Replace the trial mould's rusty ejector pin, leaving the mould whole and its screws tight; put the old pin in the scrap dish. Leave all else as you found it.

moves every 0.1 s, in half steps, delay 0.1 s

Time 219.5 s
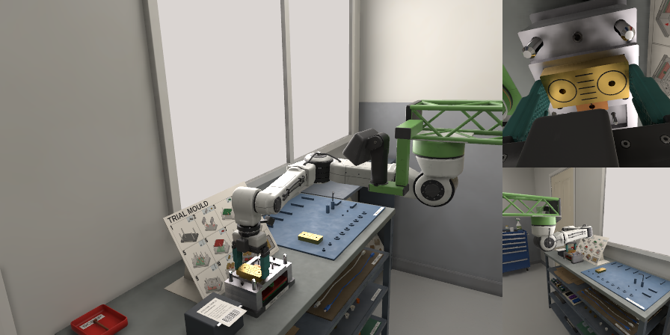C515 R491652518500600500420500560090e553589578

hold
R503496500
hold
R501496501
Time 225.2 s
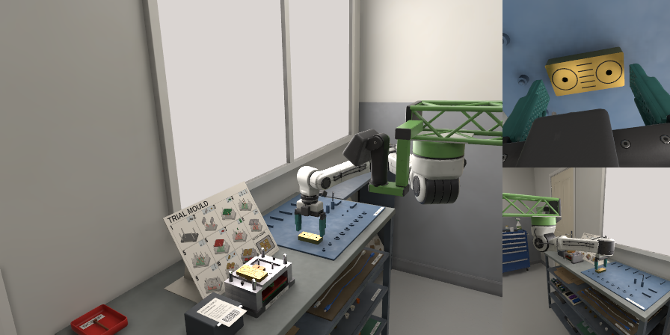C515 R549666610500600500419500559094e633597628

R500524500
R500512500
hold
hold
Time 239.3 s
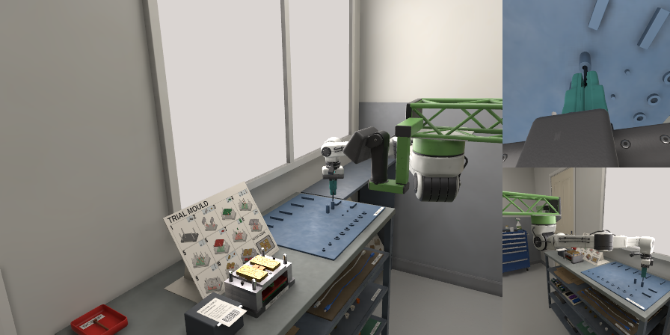C515 R588654690500600503599500490004e648587627

R497428494e500458494
R491424486e496454496
R477414466496500501500e496450493
R464408445493494501500e494450492
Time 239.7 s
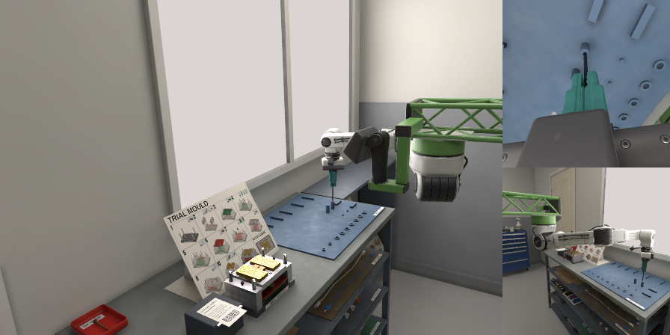C515 R588641688501600503599500489004e648579626

R450432420494460500500e500460492
R439462399499424499500e503474494
R435486389499408499500e504488496
R434496385497408500500e499498499
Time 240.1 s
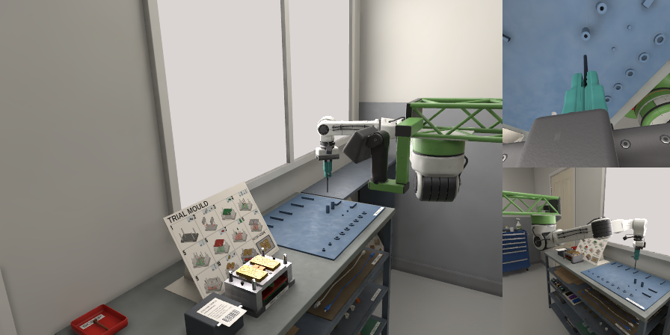C515 R578627673500600501599500517004e649571624

R435500383497410500500e487500502
R434500382500410500500e476504505
R432498383500410500500e466508506
R434500385497410500500e458508506
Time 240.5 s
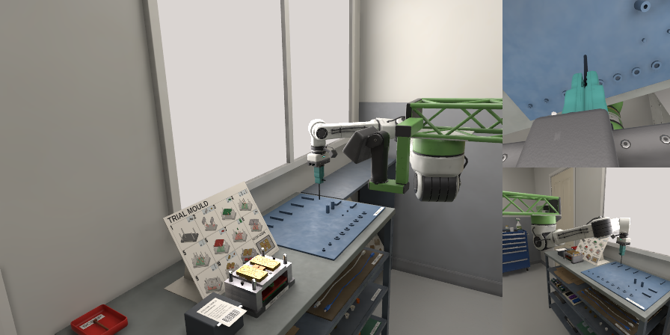C515 R564627648500600501567499574004e646570624

R435500383497410500500e451506505
R435498383500410500500e441506504
R434498385500412500500e431510502
R435500386499412499500e422510499
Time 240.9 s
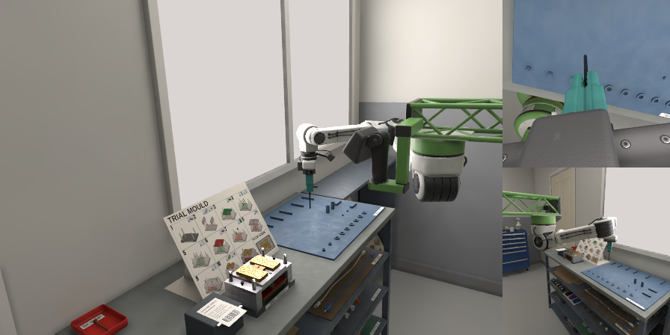C515 R550626624500600500507500600004e636571625

R435498386497412500500e418510495
R435498383499412501500e412510490
R435500383500412500500e406512484
R435498383500412500500e398512476
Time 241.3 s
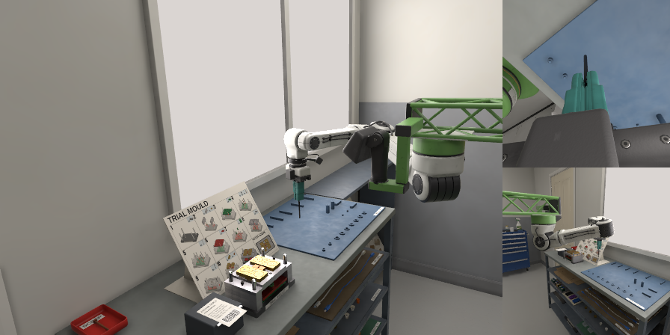C515 R536626599500600500445500584004e618573624

R435498386500412500500e399508469
R435498386499410501500e396510460
R435498383499410501500e399514455
R435498383499412501500e398514445
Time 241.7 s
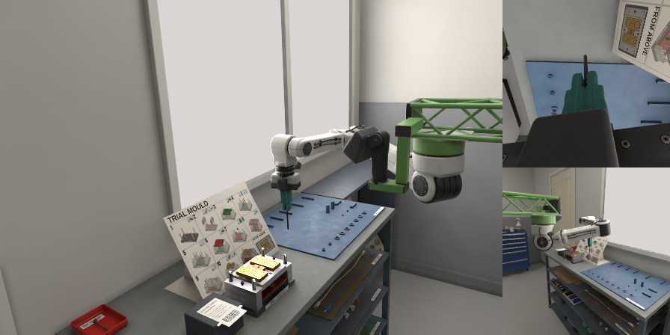C515 R522626575501600500405500533004e597575618

R435500386500412500500e400510436
R435500386500412500500e404510429
R436498385500412500500e407512420
R436498385499410501500e414510413
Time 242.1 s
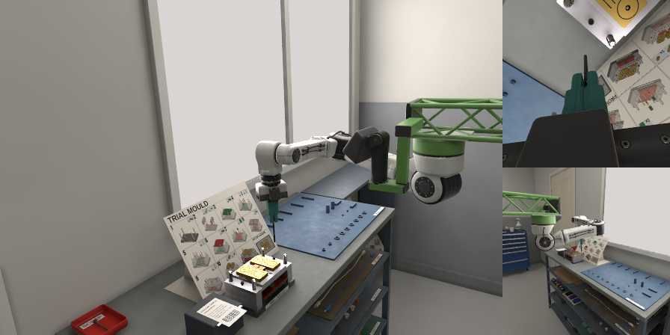C515 R508626551501600500405501468004e575578604

R435498383499410501500
R436498385500412503500
R436498388500414503500e431510393
R439500396499418501500e442504393
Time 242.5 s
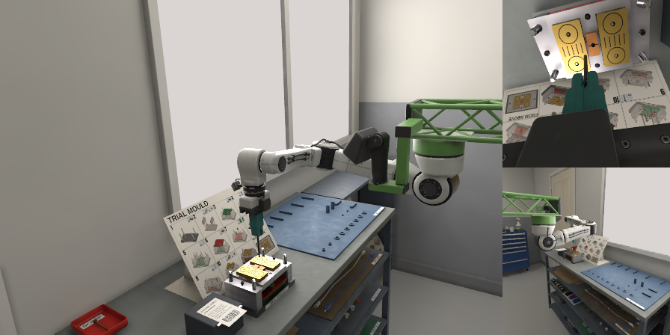C515 R495626526501600500444501417004e557581584

R454510419499436501500e462508418
R471518449500460503500e477510447
R487514479500482503500
hold
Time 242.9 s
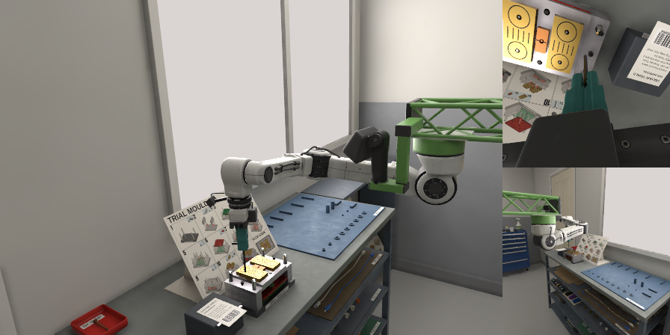C515 R485628509500600500487500401004e548582566

hold
R499498501
hold
hold
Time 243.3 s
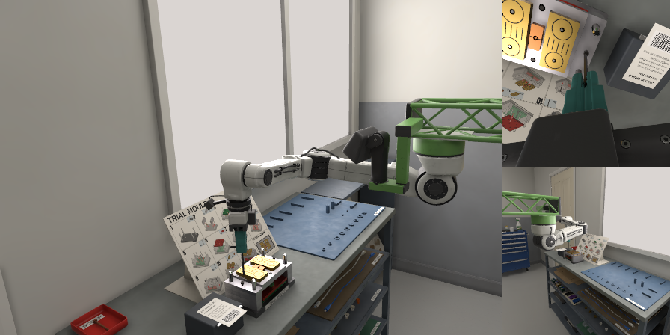C515 R485629508500600500490500401004e548583565

hold
hold
hold
R500498500
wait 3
R496512501499500499500
R492524500
R493526501
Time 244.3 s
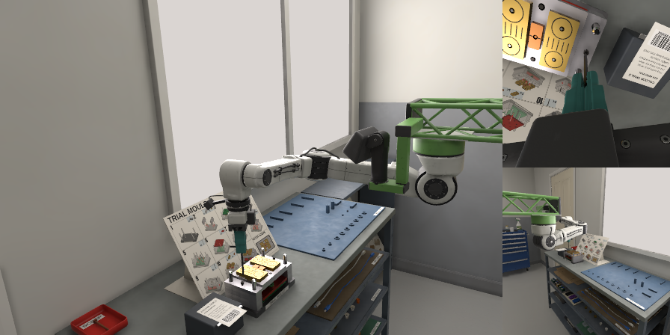C515 R484629508500600500490500401004e548583565

R497518500
R499514501
R500510500
R500508500
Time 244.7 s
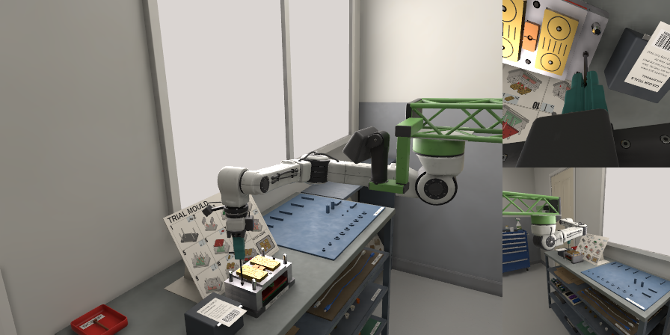C515 R483634508500600499490499401004e547586565

R500510500
hold
hold
hold
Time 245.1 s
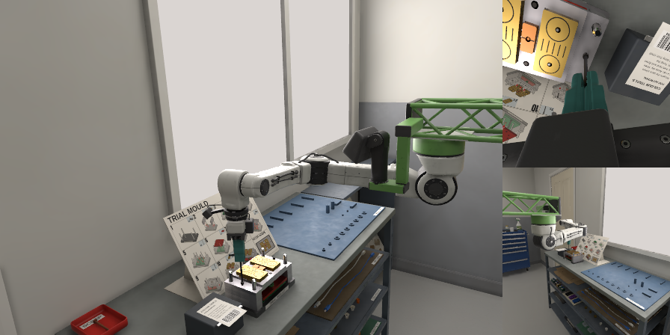C515 R483635508501600499490499401004e547587565

R501502501500548500500e501498504
R501502501500596500500
R500502500500618500500e501492501
R500502500500620500500
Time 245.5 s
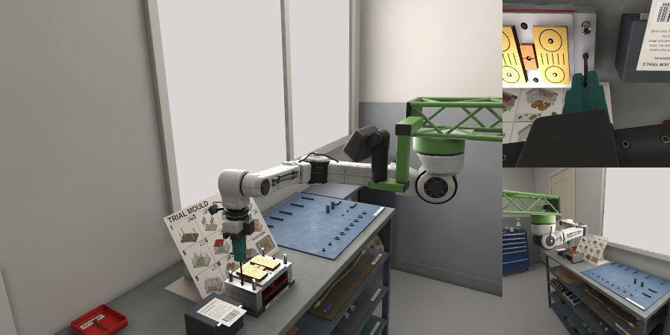C515 R483635508500600499448499415004e547587565

R501502499500620500500
R501502499500620500500e501494501
R501502499500620500500
R500502500500620500500e501492501
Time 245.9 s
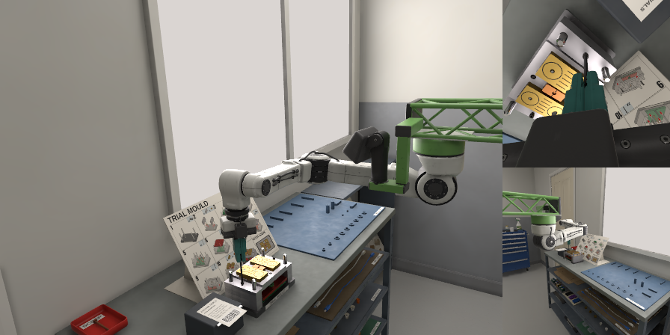C515 R483636508499600499401499486004e548585566

R500502500500620500500
R500502500500620500500e500488497
R501502499500620500500
R501502499500620500500
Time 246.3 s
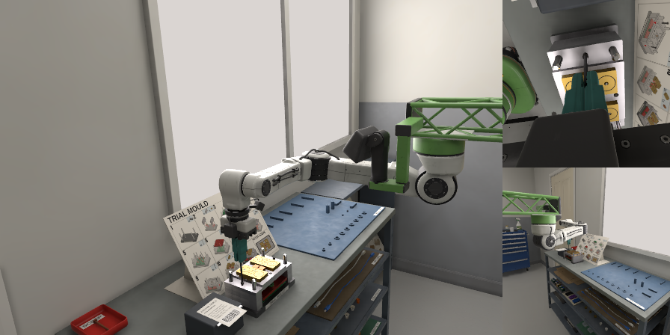C515 R483636508500600500426500567004e548583565

R501502499501620501500e501492499
R500502500500620500500
R500502500500620500500e501490499
R500502500500622500500
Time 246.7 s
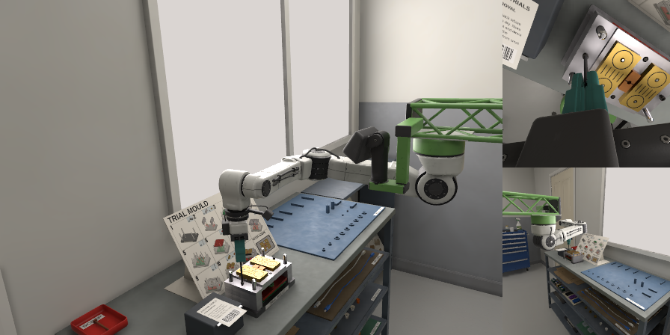C515 R483636508500600501504499600004e548582565

R501502499501622501500e501488499
R500502500501620501500
R500502500500620500500e500484494
R500502500500620500500
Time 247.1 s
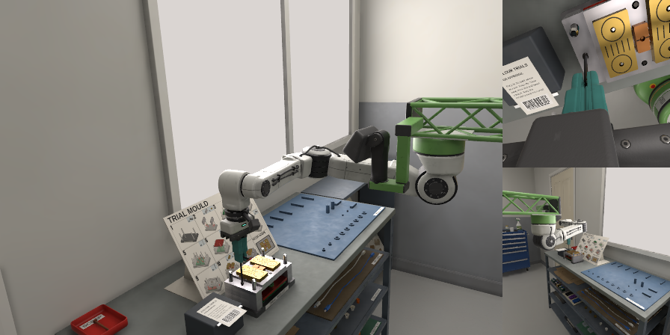C515 R483636508501600501579499561004e548580564

R500502500501620501500
R500502500500612500500e501488499
R500502500500572500500
R500502500500528500500
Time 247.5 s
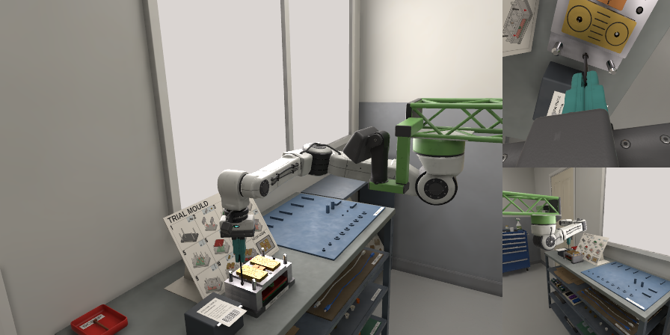C515 R483636508501600500599499484004e548577564

hold
hold
R501494501
R501488501500490500500
R501484501500450500500
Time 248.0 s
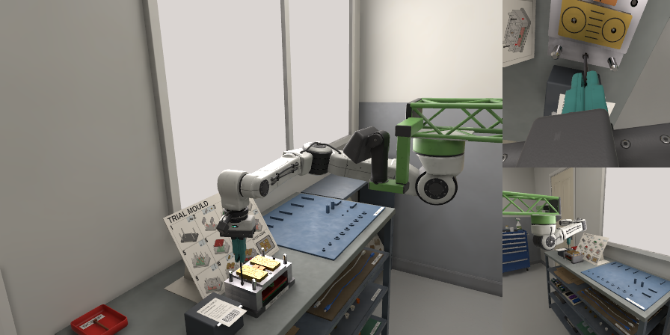C515 R483636508501600500598499478004e548576564

R500488500500406500500e499504499
R500496500500384500500e497504497
R501498499500380500500
R501498499500380500500
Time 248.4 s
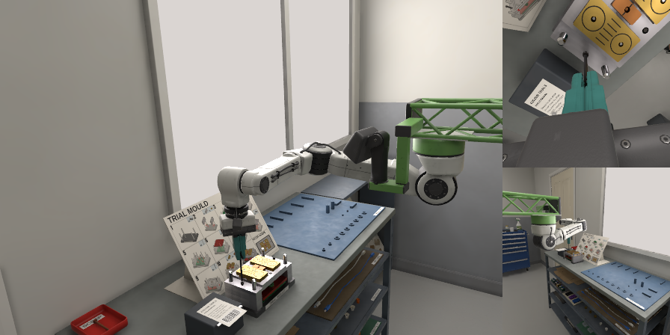C515 R483633508501600500594499534004e548577564

R501500501500380500500e497512503
R501498501500378500500
R501500501500378500500e499506501
R500500500500380500500
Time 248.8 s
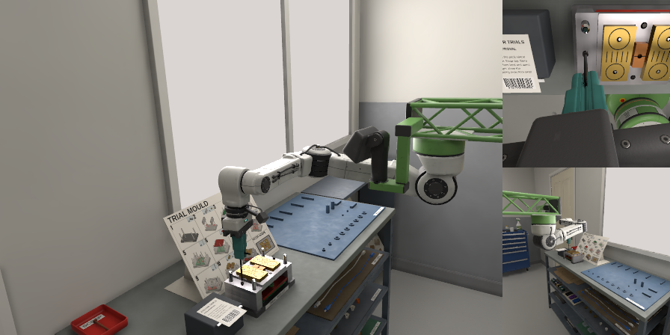C515 R483633508500600501534499594004e548580565

R500498500501380501500
R500498500500378500500e499510501
R500500500500378500500
R499500499500380500500e499504499
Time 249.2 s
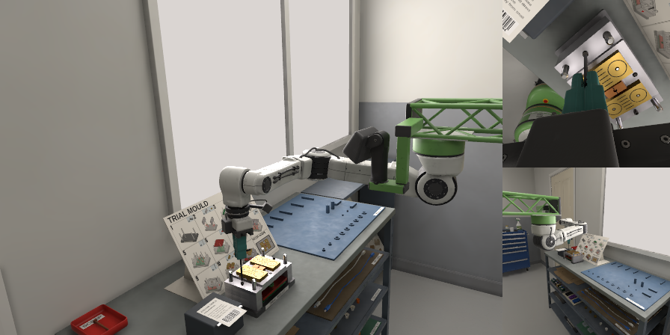C515 R483633508499600500448499586004e548582565

R500500500500380500500
R500498500500378500500
R500500500500378500500e499504499
R499500499501378501500
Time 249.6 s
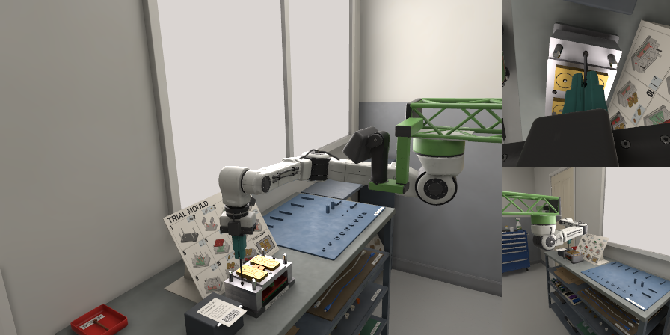C515 R483633508500600499401500515004e548584566

R501498499501378501500
R501500499500380500500e499504499
R500500500500380500500
R500498500500378500500
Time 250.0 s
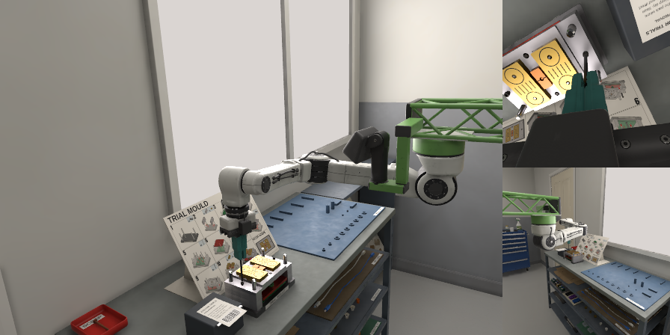C515 R483634508500600499426499433004e547585565

R500500500500378500500e500508500
R501500499500380500500
R500502500500388500500e500502500
R500510500500428500500
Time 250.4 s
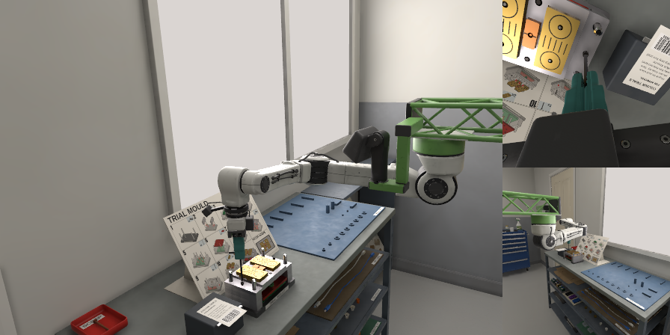C515 R483633508500600499505499400004e547587565

R500514500500472500500
R501512501
hold
hold
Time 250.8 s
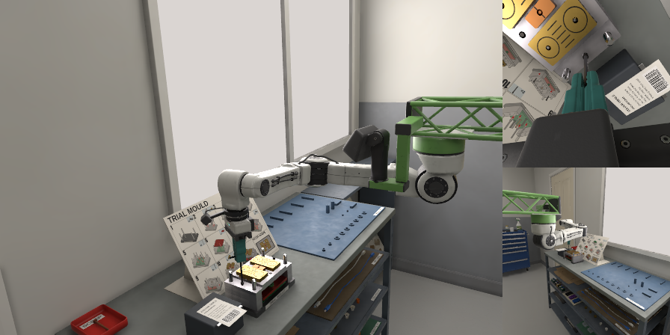C515 R483636508501600499537499407004e547588565

R501502499
R501502499501508499500
R500502500500548500500
R500502500499594499500e500498500
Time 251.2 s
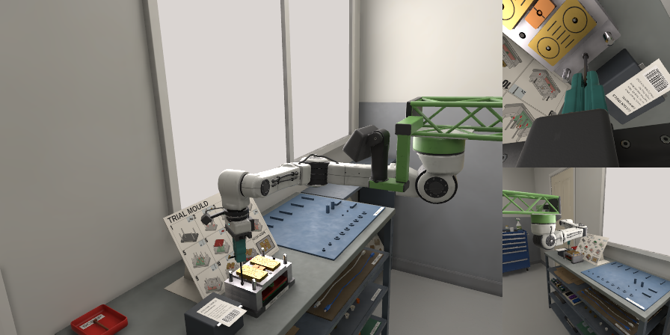C515 R483636508501600500535499406004e547588565

R500502500499618499500
R500502500500622500500
R503502500500622500500e499498504
R500502500500622500500
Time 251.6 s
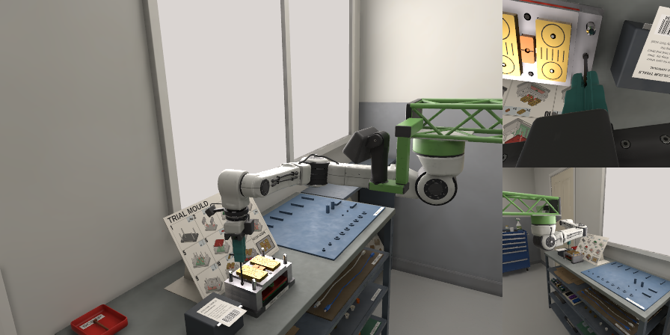C515 R483636508500600499461499408004e547588565

R501502499500622500500e499492499
R500502500500622500500
R501502501500622500500
R500502500500622500500e501496501
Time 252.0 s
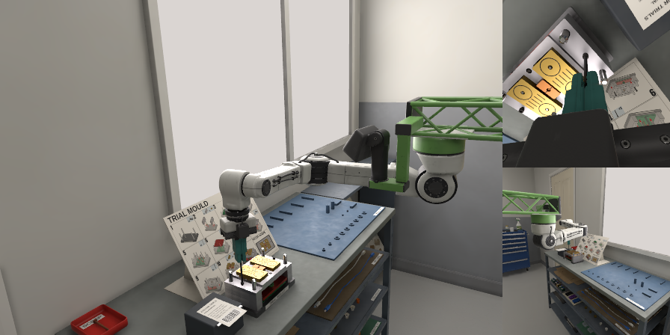C515 R483636508499600499404499472004e547587566

R500502500500622500500
R501502499500620500500e501496501
R501502499500620500500
R500502500500622500500e500494497
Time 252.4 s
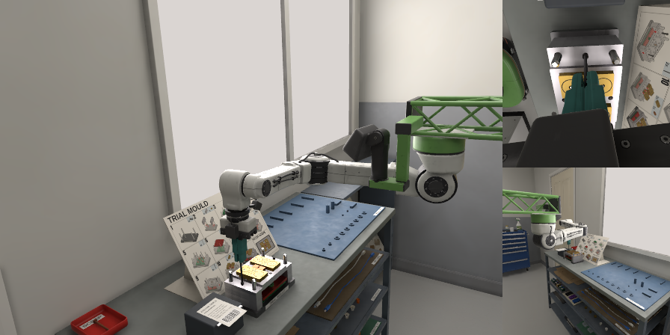C515 R483636508499600500418499557004e547586566

R500502500500622500500
R500502500499622501500e500494500
R500502500499620501500
R500502500500620500500e501490499
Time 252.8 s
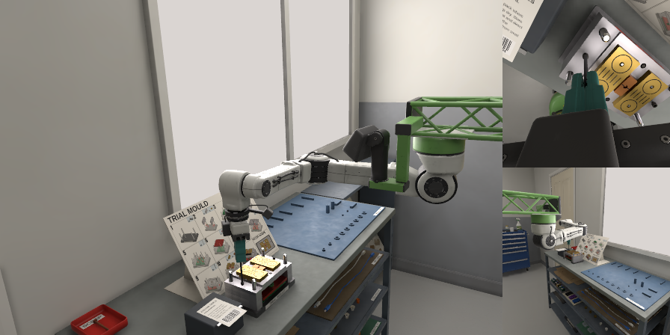C515 R483636508500600501492499600004e547585565

R500502500500622500500
R501502499501622501500
R500502500500622500500e500496500
R500502500500622500500
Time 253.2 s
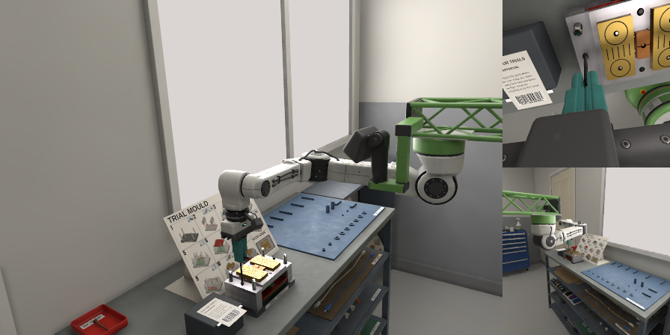C515 R483636508500600501572499569004e547584565

R500502500500620500500e501494501
R500502500500612500500
R500502500500572500500
R500502500500528500500
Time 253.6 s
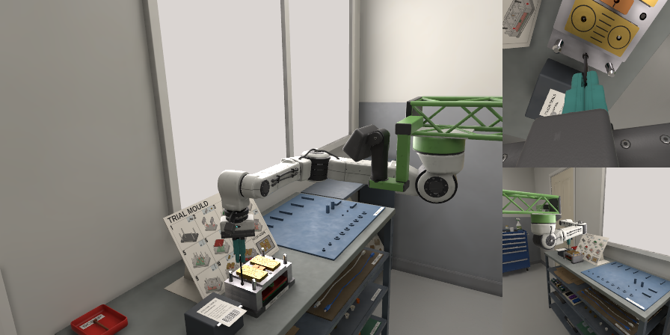C515 R483636508501600500600499491004e547583565

hold
hold
R501494501
R503488500500492500500
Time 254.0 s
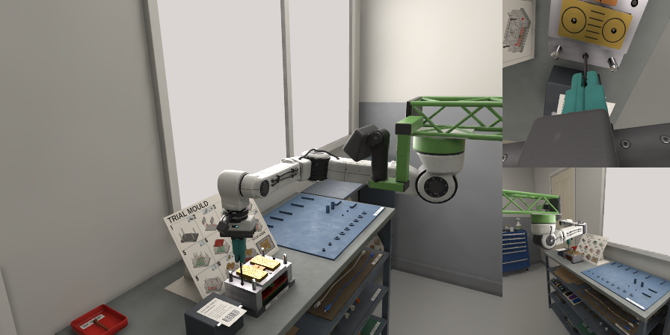C515 R483636508501600500598499478004e547583565

R503484500500450500500e499486496
R501488499501406499500e500492494
R500494500500384500500e499504499
R500498500500380500500
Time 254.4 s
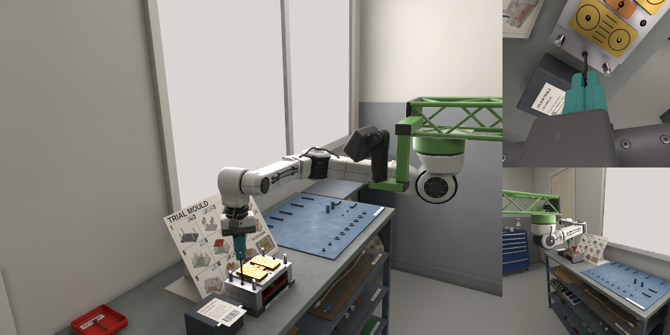C515 R483634508501600501597499523004e547582564

R500498503500378500500e501508504
R500500500500378500500
R500500503500380500500e501504504
R500500500500380500500
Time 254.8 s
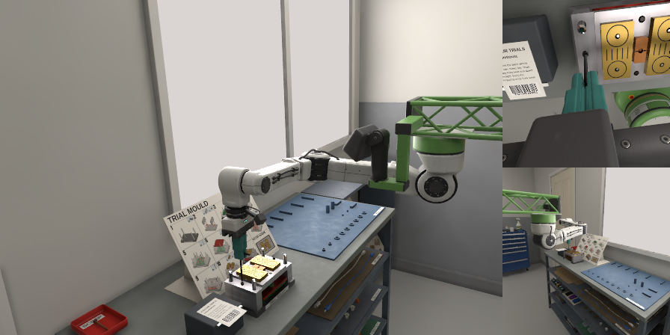C515 R483634508500600501544499590004e547584565

R500498500500378500500e500500500
R501500499500378500500
R500498500500380500500
R500498500500380500500e499504499
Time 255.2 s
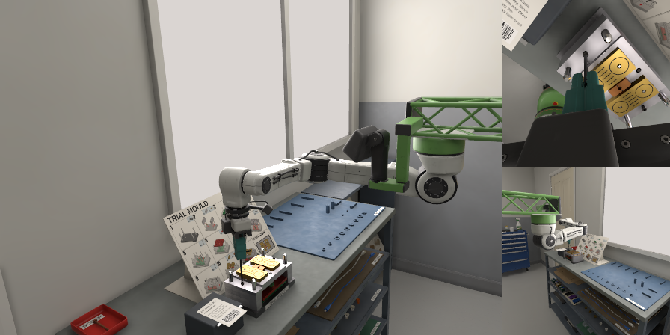C515 R483634508499600500458500591004e547585565

R500500500500378500500
R500498500500378500500e500502500
R500498500500380500500
R500500500501380501500e499500499
